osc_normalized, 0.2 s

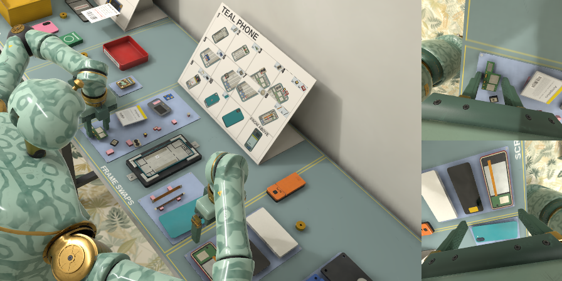R 468 -294 101, 0 1 -100, -100 1 0, 110. L 426 198 22, 0 -1 -100, 100 0 0, 44. Base. Camera -48 -757 1145, 48 48 -74, 78 -62 10

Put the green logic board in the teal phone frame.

[0.000, 0.000, 0.000, 0.000, 0.000, 0.000, -1.00, 0.000, 0.000, 0.000, 0.000, 0.001, -0.007, 0.43, 0.000, 0.000, 0.000]
